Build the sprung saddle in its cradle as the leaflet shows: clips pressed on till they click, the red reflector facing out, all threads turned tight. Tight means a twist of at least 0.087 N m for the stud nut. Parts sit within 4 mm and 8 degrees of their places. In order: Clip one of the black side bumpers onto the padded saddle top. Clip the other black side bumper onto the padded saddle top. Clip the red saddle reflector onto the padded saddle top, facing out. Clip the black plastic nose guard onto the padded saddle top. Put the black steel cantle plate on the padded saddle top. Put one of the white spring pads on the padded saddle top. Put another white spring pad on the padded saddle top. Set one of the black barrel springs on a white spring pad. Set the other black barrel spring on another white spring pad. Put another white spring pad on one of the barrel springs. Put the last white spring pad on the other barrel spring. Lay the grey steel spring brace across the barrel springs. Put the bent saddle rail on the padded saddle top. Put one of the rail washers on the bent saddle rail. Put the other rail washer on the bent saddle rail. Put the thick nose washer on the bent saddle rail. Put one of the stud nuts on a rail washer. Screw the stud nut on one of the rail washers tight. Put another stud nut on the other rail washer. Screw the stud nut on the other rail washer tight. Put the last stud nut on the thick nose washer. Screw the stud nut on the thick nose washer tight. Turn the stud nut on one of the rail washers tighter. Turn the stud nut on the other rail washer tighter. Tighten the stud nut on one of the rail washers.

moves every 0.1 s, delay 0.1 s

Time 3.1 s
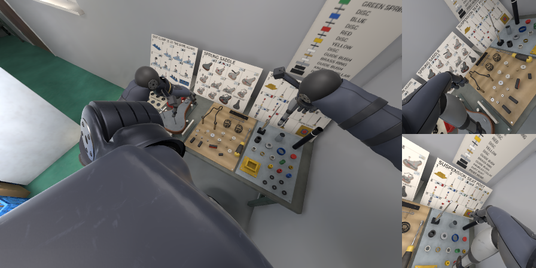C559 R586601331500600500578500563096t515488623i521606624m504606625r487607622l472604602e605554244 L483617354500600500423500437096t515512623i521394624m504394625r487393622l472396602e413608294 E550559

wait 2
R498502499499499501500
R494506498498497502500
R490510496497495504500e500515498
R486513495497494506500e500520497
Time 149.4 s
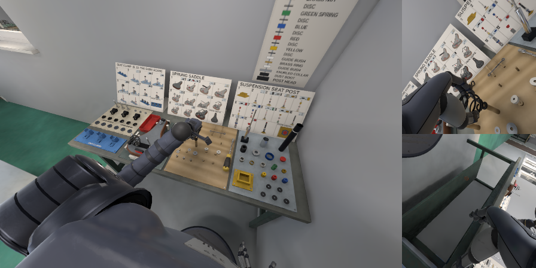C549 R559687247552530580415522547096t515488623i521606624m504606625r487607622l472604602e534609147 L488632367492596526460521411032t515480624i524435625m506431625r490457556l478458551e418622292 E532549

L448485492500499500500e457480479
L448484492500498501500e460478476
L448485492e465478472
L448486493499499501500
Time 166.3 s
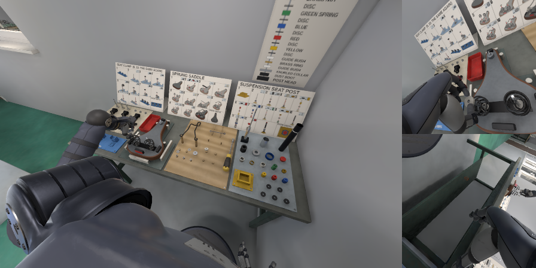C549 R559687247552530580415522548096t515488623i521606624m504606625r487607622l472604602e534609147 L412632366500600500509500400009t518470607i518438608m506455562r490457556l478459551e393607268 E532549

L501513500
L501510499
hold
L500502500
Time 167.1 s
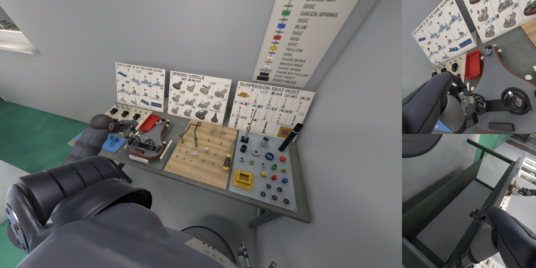C549 R559687247552530580415522548096t515488623i521606624m504606625r487607622l472604602e534609147 L412636366500600500509500400009t518470607i518437609m506455562r490457556l478459551e394608267 E532549

Lt500501500i500499500
Lt500502500i500498500
Lt500504500i500496500
Lt500504500i500494500m500501502r500501501l500501501
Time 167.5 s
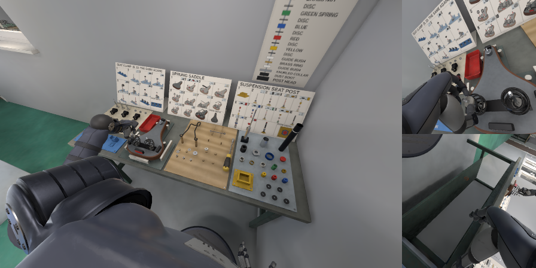C549 R559687247552530580415522548096t515488623i521606624m504606625r487607622l472604602e534609147 L412636366500600500509500400012t518472607i518436609m506455562r490457556l478459551e394608267 E532549

Lm500501505r500503503l501502503
Li499498499m500501506r500502506l501502505
L501499500m500500506r500501504
L501493500t499500500m500500506r500500503
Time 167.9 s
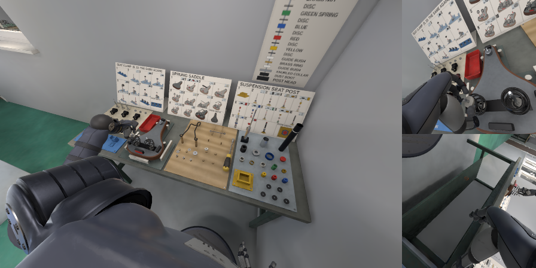C549 R559687247552530580415522548096t515488623i521606624m504606625r487607622l472604602e534609147 L412636366500600500509500400016t518475607i517431608m506456568r490460560l479461555e394608267 E532549

L501485500t499501500i500498500m500500505r500500502l500500502
L502477500m500501504
L508474500499501500500r500500502l500500502e493490510
L525481500498505499500r500500502l500500502e494491515
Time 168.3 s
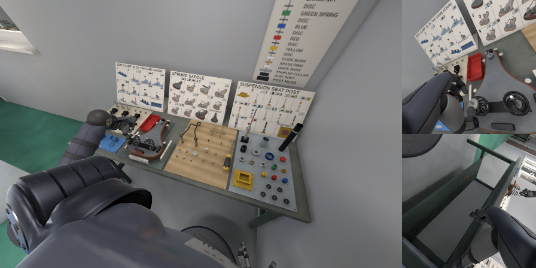C549 R559687247552530580415522547096t515488623i521606624m504606625r487607622l472604602e534609147 L414628366500600500509500400017t517476607i517430608m506457574r490460563l479461557e393606270 E532549

L543493500497509498500r500500502e498495518
L553501500496512498500r500500502l500500502e500497522
L555504500496513498500r500500502e501496525
L554506500496514497500
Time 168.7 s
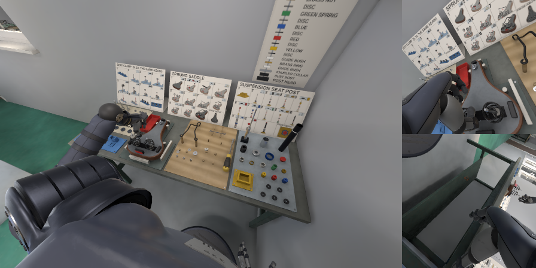C549 R559687247552530580415522548096t515488623i521606624m504606625r487607622l472604602e534609147 L434627366502600494492494400017t517476607i517430608m506457574r490460565l478461560e392604279 E532549

L554507500495515496500
L554508500495517496500
L554509501495517496500
L554511501495517496500
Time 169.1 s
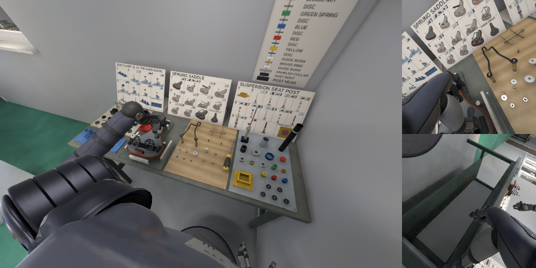C549 R559687247552530580415522548096t515488623i521606624m504606625r487607622l472604602e534609147 L457631365504599486469488406017t517476607i517430608m506457574r490460566l478461560e395602292 E532549

L554512501495517496500
L554514500495518496500
L554515500495517496500
L554517500495516496500
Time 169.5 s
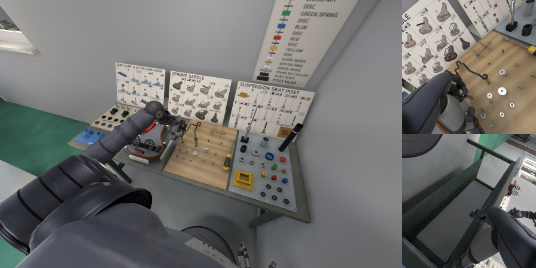C549 R559687247552530580415522548096t515488623i521606624m504606625r487607622l472604602e534609147 L477636365503597478448483416017t517476607i517430608m506457574r490460566l478461560e402603303 E532549

L553520501495516496500
L551523501495515496500
L548526500496514497500
L539529500497512497500
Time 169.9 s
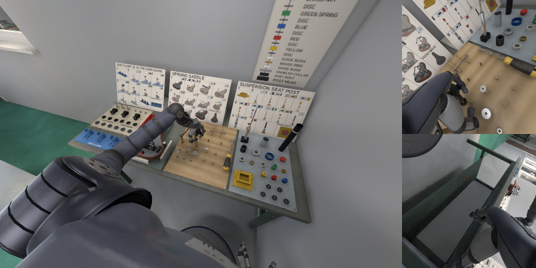C549 R559687247552530580415522548096t515488623i521606624m504606625r487607622l472604602e534609147 L499644364502595470430480432017t517476607i517430608m506457574r490460566l478461560e419609312 E532549

L529529500498509498500
L517525500499506498500
L508520500
L503512500500501499500
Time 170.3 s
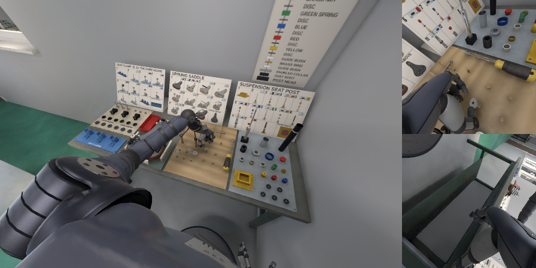C549 R559687247552530580415522548096t515488623i521606624m504606625r487607622l472604602e534609147 L510657364500594466421479442017t517476607i517430608m506457574r490460566l478461560e431614315 E532549

hold
hold
hold
L498504500
L497509500
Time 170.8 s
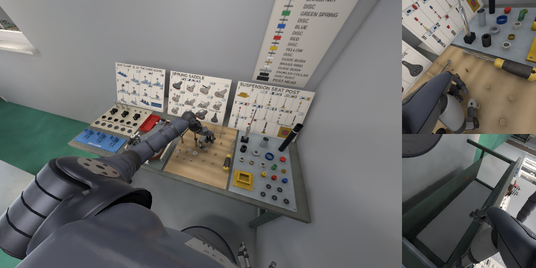C549 R559687247552530580415522548096t515488623i521606624m504606625r487607622l472604602e534609147 L510658364500594466421480442017t517476607i517430608m506457574r490460566l478461560e431615314 E532549

L498513500
L499514499500501500500
L500512499
L500507500
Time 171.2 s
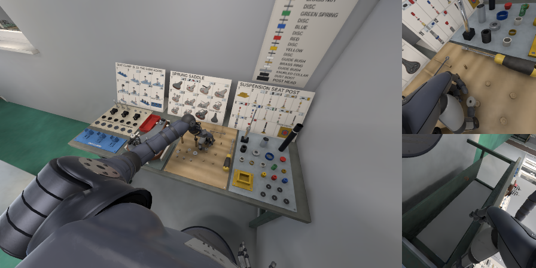C549 R559687247552530580415522548096t515488623i521606624m504606625r487607622l472604602e534609147 L509663364500594466421480443017t517476607i517430608m506457574r490460566l478461560e432616313 E532549

L500504500
hold
hold
Lt500496500i500504500
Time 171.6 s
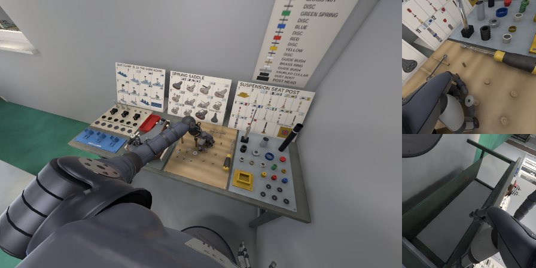C549 R559687247552530580415522548096t515488623i521606624m504606625r487607622l472604602e534609147 L509665364500594466421480443017t517476607i517430608m506457574r490460566l478461560e432616313 E532549

Lt501495500i501505500
Li501505500
Li501505500
Li500505500
Lt500499500i500505500
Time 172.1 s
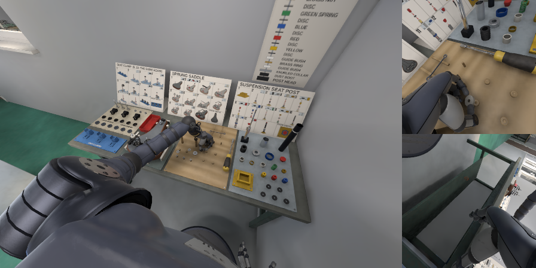C549 R559687247552530580415522548096t515488623i521606624m504606625r487607622l472604602e534609147 L509665364500594466421480443010t518471607i518435608m506457574r490460566l478461560e432616313 E532549

Lt500501500i500501500
Lt500498498i501503498m500500499r500500499l501500499
Lm500500498r500500497l501500498
Lt500495498i501505498m500500497l501500497
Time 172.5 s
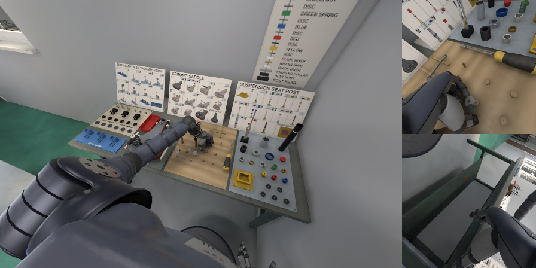C549 R559687247552530580415522548096t515488623i521606624m504606625r487607622l472604602e534609147 L509665364500594466421480443009t518471607i518438608m506457574r490460566l479461560e432616313 E532549

Li501506498m500500497r500500497
Lt500495498i501507498m500500497r500500497l500500497
Lt500494497i501508497m500500497
L500499500
